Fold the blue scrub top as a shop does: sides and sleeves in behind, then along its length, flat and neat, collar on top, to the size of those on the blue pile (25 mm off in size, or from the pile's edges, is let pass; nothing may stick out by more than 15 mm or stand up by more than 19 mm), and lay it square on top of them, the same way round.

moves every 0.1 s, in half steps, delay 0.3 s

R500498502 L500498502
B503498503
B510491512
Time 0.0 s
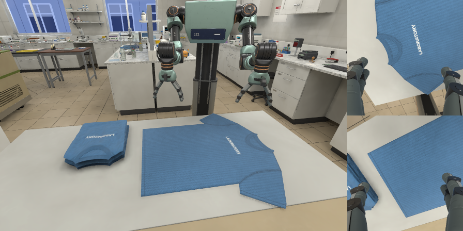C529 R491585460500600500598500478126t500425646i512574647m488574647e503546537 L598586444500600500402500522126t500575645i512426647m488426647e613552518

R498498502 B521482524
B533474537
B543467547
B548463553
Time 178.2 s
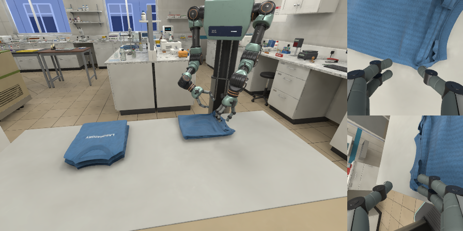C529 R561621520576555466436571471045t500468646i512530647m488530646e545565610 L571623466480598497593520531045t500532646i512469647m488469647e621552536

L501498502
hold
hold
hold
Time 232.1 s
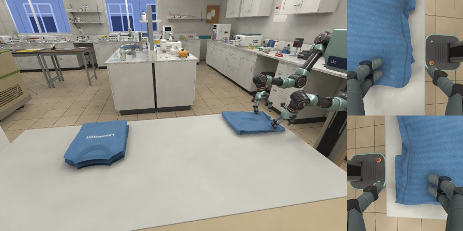C529 R666643528518592465402513484080t500451646i512548647m488548647e734599563 L673644480508593537599487511081t500549646i512452647m488452647e747599466

Rm500498501 Lm500501500
hold
Rm500499500
Rm500501500 Lm500499500
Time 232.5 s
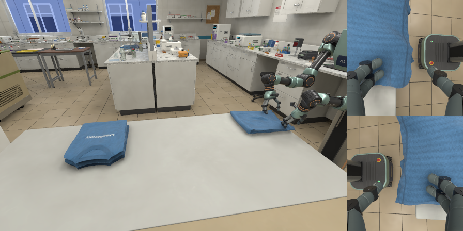C529 R680643530518592465402513484079t500451646i512548647m488546647e747598565 L687644481508593537599487511080t500550646i512452647m488454647e760598468

Rm500504500 Lm500496500
Rm500505500 Lm500495500
R504504503500500498500m500505500 Lm500495501
Rm500505500 Lm500495501
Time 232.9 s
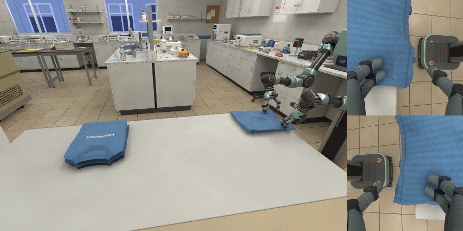C529 R680644530518592465402513484077t500451646i512548647m488543647e747598565 L686644481508593537599487511078t500550646i512452647m488457646e760599468

Rm500505500 Lm500495501
Rm500506500 Lm500494500
R500500500500500500500 L500500500500500500500
R504500501498502500500m500506500 L504500501m500494500
R512500502496502501500 L512500502502498500500
R518502503492504500500 L518500503506498503500
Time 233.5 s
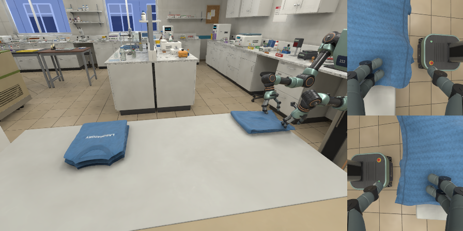C529 R680644530518592464402513484079t500451646i512548647m488546646e747599565 L687644481508593537599487511080t500550645i512452647m488454647e761599468

R522502504490504500500 L522502502506496503500
R522502502490504500500 L522502502506496503500
R520502502492504500500m500498501 L520502504m500502500
R516500501494504501500m500497501 L516500503504498503500m500504500
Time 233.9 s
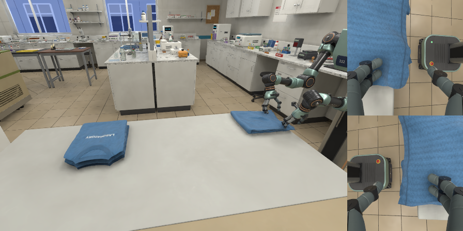C529 R681644530516591461402511485081t500451646i512548647m488551646e750600566 L688643482506592538599489512082t500549645i512452647m488449647e763600468

R510498502495502503500m500495501 L510498502503500507500m500505500
R510496502494500509500m500494501 L508496500504500511500m500505500
R510492502493500515500m500494501 L508492500503500515500m500505501
R512492502490500520500m500495500 L512490500504500521500
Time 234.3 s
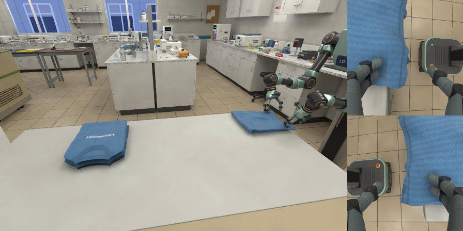C529 R684643530514589456401509487082t500451646i512548647m488553646e754603569 L691644482503591541599491513083t500549645i512452647m488447646e768603468

R510490502487500524500 L512490502505500527500m500503501
R510492502484498528500m500500499 L512492500506500532500m500501500
R510494502482498531500 L510494500508502534500m500499500
R508498502486498532500 L508498500505502536500
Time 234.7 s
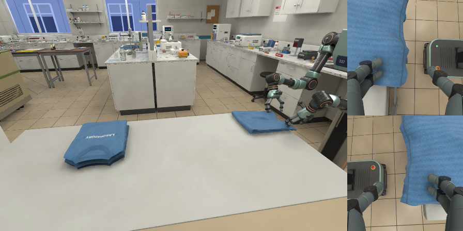C529 R686643530505587451401499487079t500451646i512548647m488548647e760606570 L692643482493590543599501513081t500549646i512452647m488452647e774605468

R506500501489498535500 L506500501501502535500
R502502498493500535500 L504502501497500534500
R502504498495502536500 L502504500495500534500
R498508498497502534500 L500508502495500536500
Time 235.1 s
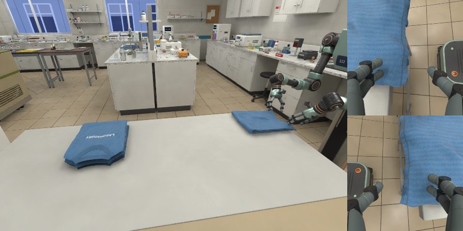C529 R687642531488581442404477487080t500451646i512548647m488547646e771609575 L694642482473584547596524513080t500550646i512452647m488452647e786609466

R496510499497502534500 L498512502495500536500
R494514499497502534500 L494516501495498536500
R494516499497502534500i500499500 L492516500495498534500t500499500i500501500m500501500
R490520498497502534500 L492518500495500534500t500496500i500502500m500502500
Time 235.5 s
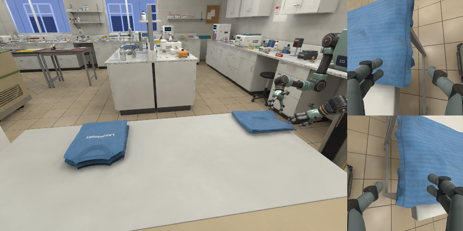C529 R687642530469573439412454488080t500451646i512548647m488548646e783610576 L693642483454577545588546511081t500550646i512452647m488452647e798611468

R489522496497502536500t500502500i500498500m500498500 L490522500495500534500t500498500i500501500m500501500
R487522495497502536500t500503500i500498500m500497500 L486524497493498535500t500497500i500503500m500502500
R484524497497502534500t500501500m500498500 L482524497493498535500t500501500i500501500m500501500
R484520499498502532500t500502500i500498500m500497500 L484520499495498534500t500498500i500502500m500502500
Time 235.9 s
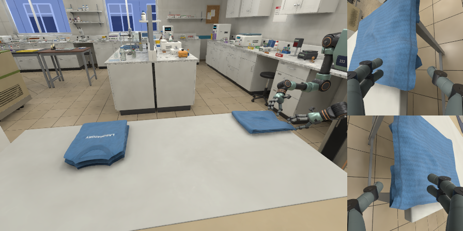C529 R684646530452563439426434490079t500451646i512548647m488548646e791610576 L691646483436565542574567510079t500549646i512452647m488453647e807611470

R486516499498502530500t500508499i500493500m500493500 L488514500496498530500t500492500i500507500m500507500
R492510498497502528500t500503500i500497500m500498500 L492508498497500526500t500501500i500501500m500500499
R494504499498502522500t500505500i500495500m500495500 L494504499496500522500t500494500i500506500m500505500
R498502500499502516500t500498500i500501500m500501500 L496500499497498516500t500501500i500499500m500499500
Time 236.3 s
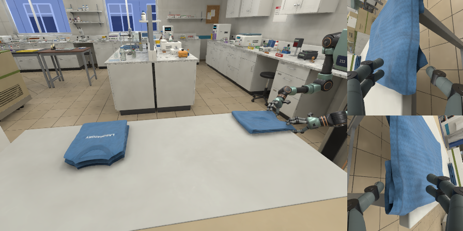C529 R681650529438548438444418492076t500453646i512546647m488545646e795610576 L687650482422549539556583507076t500547646i512454647m488454647e811610470

R498498500500502512500 L498500500498498512500
R500500500 Lt500502500m500499500
R500498500 Li500499500
hold
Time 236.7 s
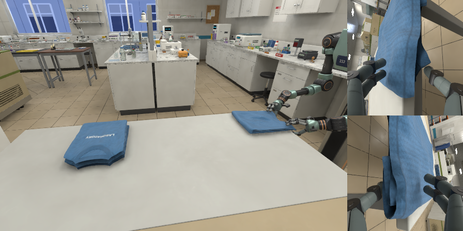C529 R679652529430537438457410494066t500458646i512541647m488541646e796610576 L686652482415538538543590506067t500542646i512459647m488458647e811610470

hold
hold
hold
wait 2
R504498501
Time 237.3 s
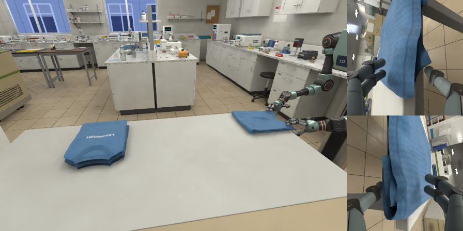C529 R678652529429535439460409495070t500456645i512543647m488542646e796610576 L685652482414535537540591505070t500544646i512457647m488457647e812610470

hold
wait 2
R496498499496492501500t500502500i500499500m500499500 L498500498502504500500t500499500i500501500m500501500
R491498502494486501500t500506500i500496500m500495500 L495498495502508502500t500494500i500504500m500504500
R491498504t500501500i500499500m500499500 L493496495502506502500t500499500i500501500m500501500
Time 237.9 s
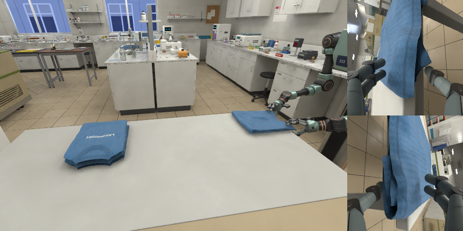C529 R679652529429535439460409495070t500456645i512543647m488542646e796610576 L685652482414535537540591505070t500544646i512457647m488457647e812610470

R496496501498496502500t500506500i500495500m500495500 L494496499t500494499i500505499m500505499
R500492500t500503500i500497500 L498494500t500497500i500503500m500503500
R502490500t500505500i500495500m500495500 L502490500500500502500t500495500i500505500m500505500
R502490500t500504500i500495500m500495500 L502488500t500496500i500505500m500505500
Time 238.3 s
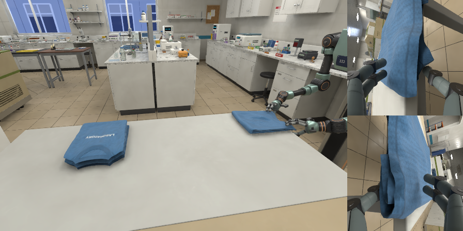C529 R677652529433533433460408495064t500459645i512541647m488540646e792611579 L684651481415534541539592505065t500541646i512459647m488459647e810611468

R502490500500500502500t500505500i500495500m500495500 L504490501500500502500t500495500i500505500m500505500
R504488501t500505500i500495500m500495500 L504490501t500495500i500505500m500505500
R504488501500500502500t500505500i500495500m500495500 L504488501500500502500t500495500i500505500m500505500
R504486501t500504500i500495500m500495500 L504486501t500496500i500505500m500505500
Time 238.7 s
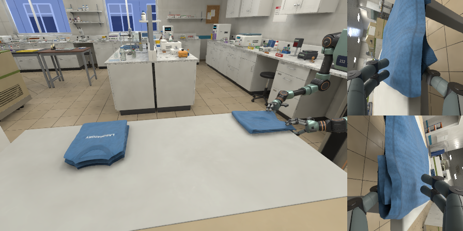C529 R677650529433532433461408495054t500464646i512536647m488535646e792611579 L684650481415534541539592505054t500536645i512465646m488464647e810611468

R504486501500500502500i500498500m500498500 L504486501500500502500i500502500m500502500
R504488501t500508498i500494499m500494499 L504488501t500492498i500506499m500506499
R504490501500500502500t500505500i500495500m500495500 L504488501500500502500t500495500i500505500m500505500
R504490499t500504500i500495500 L504490501t500496500m500505500
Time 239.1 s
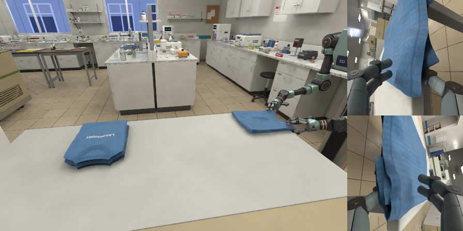C529 R677648529432531433462408495043t500469646i512530647m488529647e793611579 L684648481415533540538592505043t500530645i512470647m488470647e811610468

R506490499500500502500t500503501i500496501m500496501 L504490501500500502500t500497501i500504500m500504500
R504490501t500504500i500495500m500496500 L504490501t500497500i500505500m500505500
R504490501500500502500t500503499i500498499m500498499 L506490501500500502500t500496500m500505500
R504490501t500508498i500493498m500493498 L506492501t500496500i500504500m500504500
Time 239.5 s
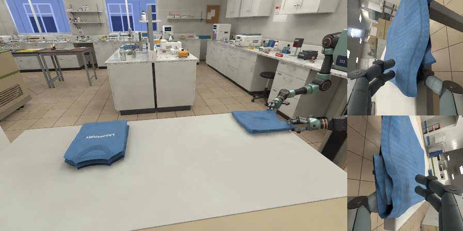C529 R678646529432530433463407495033t500475645i512525647m488525646e794610579 L685646481414532540537593504033t500525645i512475646m488475646e812610468

R504492501500500502500t500504500i500495500m500496500 L504492501502500502500t500496500i500504500m500505500
R504494501t500503501i500497501 L502492500t500496500i500504500m500505500
R504494501500500502500t500502501i500497501m500498501 L502494500500500502500t500496500i500504500m500505500
Rt500504500i500496500m500496500 Lt500495500i500504500m500505500
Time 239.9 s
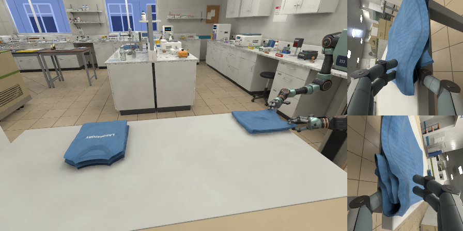C529 R678644529432530433464407496022t500481644i512520646m488520645e795610579 L686644481414531540536593504024t500521645i512479646m488480646e813610469

R502496500500500502500t500505500i500495500m500496500 L502496500500500502500t500495500i500504500m500505500
Rt500505500i500495500m500496500 Lt500495500i500504500m500505500
R500498500500500502500t500504500i500495500m500496500 L502498500500500502500t500495500i500505500m500505500
Rt500505500i500495500m500496500 Lt500495500i500505500m500506500
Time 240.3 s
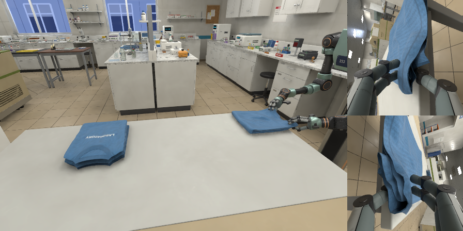C529 R679644529432529433465406496015t500484645i512516647m488516646e796610579 L686644481414530540535594504015t500516645i512484646m488485647e813610469

R500496500500500502500t500505500i500495500m500495500 L502498500500500502500t500494500i500505500m500506500
Rt500505500i500494500m500495500 Lt500494499i500505500m500507499
R502498500t500506500i500494500m500494500 Lt500498499i500506500m500509499
Rt500502499i500493499m500493499 Li500507499m500505498
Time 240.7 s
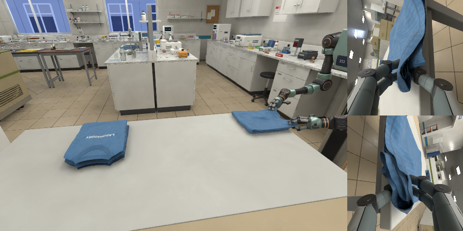C529 R679643529431528433466406496007t500488646i512511647m488513647e796610579 L686644481413530540534594504008t500513646i512488647m488488648e813610469

Ri500491499m500492499 Li500508499
Ri500491498m500491498 Li500508499
Ri500492498 Li500508498
Rm500491498 Lt500491496i500507496m500508497
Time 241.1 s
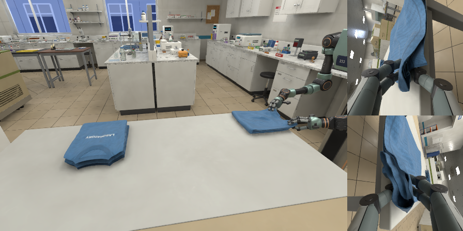C529 R679643529431528433466406496005t500487647i512509648m488511648e796610579 L686643481413529540534594504007t500514647i512491648m488491648e813610469

Rt500512495i500491495m500492496 Lt500484493i500511494m500513495
Rt500519492i500486493m500487494 Lt500478490i500515492m500518492
Rt500523489i500482491m500484492
hold
hold
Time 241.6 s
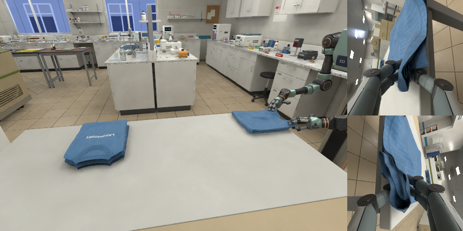C529 R679643529431528433466406496004t500485647i512505648m488507648e796610579 L686643481413529540534594504004t500513646i512493648m488491648e813610469

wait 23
R502496500500500498500 L502496500500500498500
R502492500501500496500 L502492500501500496500
R500488500502500492500 L500488500502500492500
R500484500502500488500 L500484500502500488500
R500480500501500484500 L500480500501500484500
R500476500502498480500 L500476500502500480500
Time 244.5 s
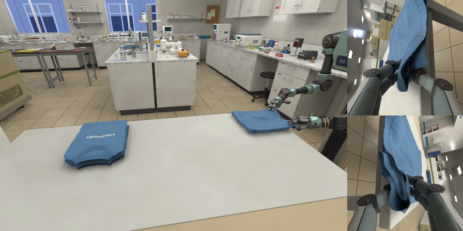C529 R679643529432529433464407495003t500486647i512505648m488507648e796610579 L686643481414531540536593505004t500513646i512493648m488491648e813610469

R500472500503498476500 L500472500503500476500
R498470500503500474500 L498470500503500474500
R496470499503500472500 L496468499503500472500
R492468498503500472500i500483492 L494468499503500472500
